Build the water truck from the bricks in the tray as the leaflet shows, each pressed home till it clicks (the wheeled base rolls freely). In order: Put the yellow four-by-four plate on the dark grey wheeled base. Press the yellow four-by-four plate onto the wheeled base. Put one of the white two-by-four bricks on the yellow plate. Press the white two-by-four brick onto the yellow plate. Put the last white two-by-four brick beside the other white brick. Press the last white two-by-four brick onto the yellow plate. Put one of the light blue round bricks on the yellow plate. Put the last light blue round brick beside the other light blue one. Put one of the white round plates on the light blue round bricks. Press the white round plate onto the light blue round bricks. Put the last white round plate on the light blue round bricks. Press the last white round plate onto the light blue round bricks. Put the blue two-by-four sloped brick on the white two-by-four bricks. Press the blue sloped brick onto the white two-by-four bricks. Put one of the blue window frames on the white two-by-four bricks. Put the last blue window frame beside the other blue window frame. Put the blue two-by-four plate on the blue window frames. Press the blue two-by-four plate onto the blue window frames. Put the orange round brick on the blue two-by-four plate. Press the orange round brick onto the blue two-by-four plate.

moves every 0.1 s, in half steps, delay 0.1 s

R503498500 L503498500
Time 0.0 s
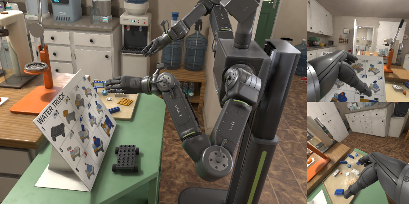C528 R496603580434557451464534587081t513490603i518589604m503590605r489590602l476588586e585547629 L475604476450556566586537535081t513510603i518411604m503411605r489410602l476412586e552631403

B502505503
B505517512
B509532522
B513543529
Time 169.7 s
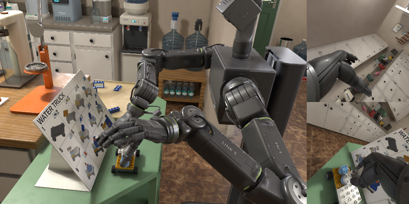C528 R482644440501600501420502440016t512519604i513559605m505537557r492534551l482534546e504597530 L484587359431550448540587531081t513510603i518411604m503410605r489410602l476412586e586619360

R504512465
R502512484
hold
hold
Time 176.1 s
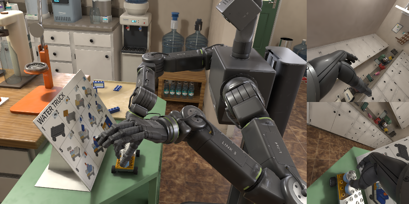C528 R482648433500600500427500431024t513514604i512564605m505536562r492533556l482533550e505599526 L484587359431550448540587531081t513510603i518411604m503410605r489410602l476412586e586619360

Rt500512500i501488500
Rt500505499i501495499
Rt502517495i503483494m500500498r500500498l501500498
Rt500501500i500498500m499500500r499500500l501500500
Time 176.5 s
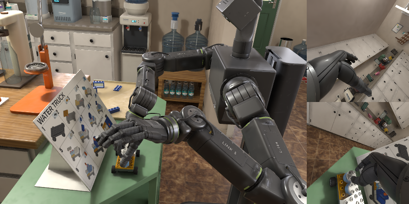C528 R482648433500600500428500431008t513525604i513553605m505536562r492533556l482533550e505599526 L484587359431550448540587531081t513510603i518411604m503410605r489410602l476412586e586619360

Rt500500501m500500501
Rt500500501i499500500m500500501
Rt502518493i503483492m500500498r500501498l500500498
Rt500499501i500502501m500501500r500501500l500499500
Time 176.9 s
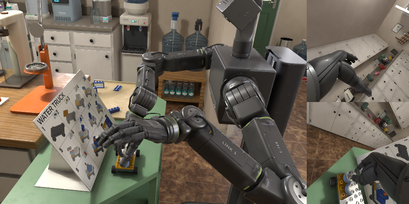C528 R482648433500600500428500431002t513528604i513550605m505536562r491533556l482533550e505599526 L484587359431550448540587531081t513510603i518411604m503410605r489410602l476412586e586619360

R503502502t499494502m500500501l500500501
R503508502i498508503m500500501r500500501l500500501e501514498
R503514502e502524497
R502516501e504530498
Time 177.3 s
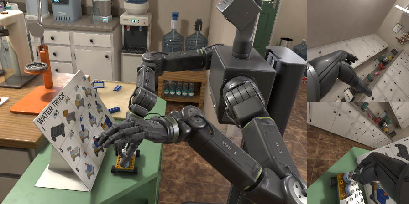C528 R482649433500600500428500431003t513528604i514550605m505537563r491534555l482533550e505599526 L484587359431550448540587531081t513510603i518411604m503410605r489410602l476412586e586619360

R502516501e505532496
R503516502
R503522502
R500524503i500501500
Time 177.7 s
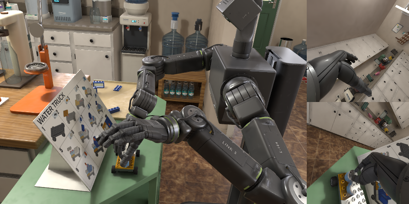C528 R482651433500600500428499431004t513527605i513551605m505537562r491534555l482533550e506604525 L484587359431550448540587531081t513510603i518411604m503410605r489410602l476412586e586619360

R502524501i500501500
hold
R500522503
R500518503
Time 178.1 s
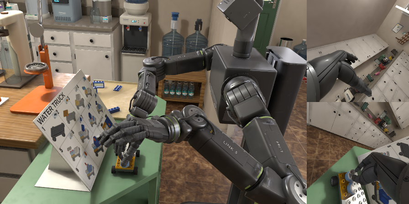C528 R483651433499600499428499431004t512528604i513552605m505537562r491534555l482533550e506605525 L485587359431550448540587530081t513510603i518411604m503410605r489410602l476412586e586619360

R500514503
R500510503
R500506503
R502500504t501498501
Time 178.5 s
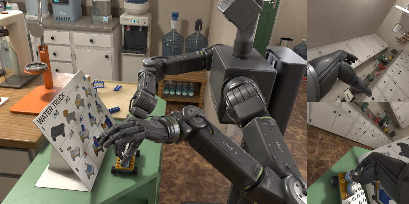C528 R482651433500600499428499431004t512528604i513552605m505537562r491534555l482533550e506605525 L484587359431550448540587531081t513510603i518411604m503410605r489410602l476412586e586619360

R502494504t501495501i500503501
R502486504i499504501
R503476502t500491500i499508501
R503466502i499507500
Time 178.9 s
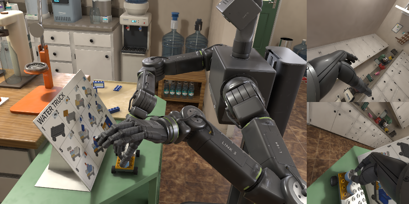C528 R482651433500600500427500431008t513525605i513553606m505537562r491534555l482533550e506604526 L484587359431550448540586531081t513510603i518411604m503410605r489410602l476412586e586619360

R503464502t500497499i500504499
R502468501
R502474501
R502482501
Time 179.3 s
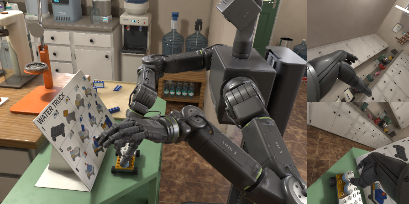C528 R482646433500600500427500431016t513519604i513559605m505537562r491534555l482533550e505602526 L484587359431550448540587531081t513510603i518411604m503410605r489410602l476412586e586619360

hold
hold
hold
hold
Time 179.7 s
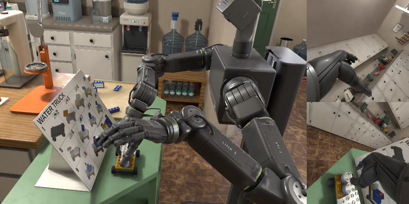C528 R482643433500600500428500431016t513520604i513559605m505537562r491534555l482533550e505601526 L484587359431550448540587531081t513510603i518411604m503410605r489410602l476412586e586619360

R501490511t500493500i500506500
R501482526t500488500i500512500
R497482553t500483500i500517500e494486548
R492490582500502500500t500482500i500518500
R489498610
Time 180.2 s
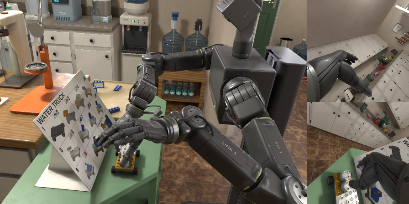C528 R482642436500600500427500431031t513510604i513570605m505537562r491534555l482533550e505600529 L484587359431550448540587531081t513510603i518411604m503410605r489410602l476412586e586619360

R489506630501504498500
R489510640501504498500
R488512644501504498500e523502631
R488514644501504498500
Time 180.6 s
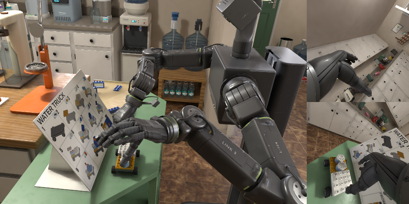C528 R480642455500600500426499432050t513497604i513582605m505537562r491534555l482533550e505600547 L484587359431550448540587530081t513510603i518411604m503410605r489410602l476412586e586619360

R488516647501504498500
R488516647501506498500
R488516647
R488514647501504498500e565494613
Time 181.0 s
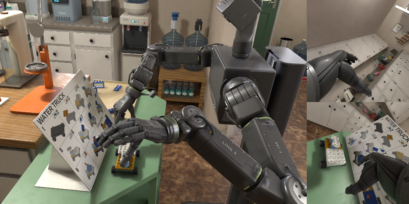C528 R478644478500600499425500434050t513497604i513582605m505537562r491534555l482533550e511601568 L484587359431550448540587531081t513510603i518411604m503410605r489410602l476412586e586619360

R486514646500504500500
R484514646500504500500
R482516645500504500500
R473516643503504500500
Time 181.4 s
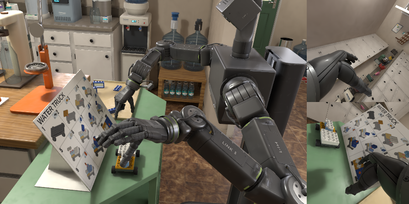C528 R475647501500600499423500436050t513497604i513582605m505537562r491534555l482533550e522601586 L484587359431550448540587531081t513510603i518411604m503410605r489410602l476412586e586619360

R463514640503506500500
R448514634
R435514624500506500500
R430516608e516498512
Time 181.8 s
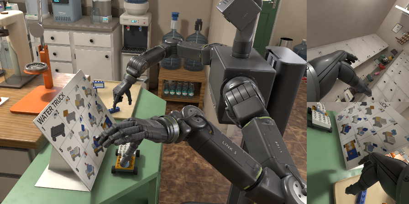C528 R470650523500600500422500438050t513497604i513582605m505537562r491534555l482533550e534600597 L484587359431550448540587530081t513510603i518411604m503410605r489410602l476412586e586619360

R433522587e502500501
R450530562
R468534538
R484530521
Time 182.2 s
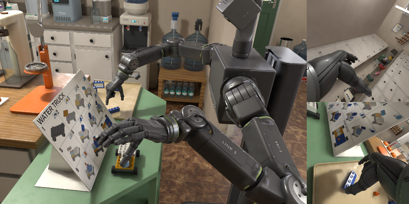C528 R459653538501600499421500439050t513497604i513582605m505537562r491534555l482533550e535600598 L484587359431550448540587530081t513510603i518411604m503410605r489410602l476412586e586619360

R496522509
hold
hold
hold
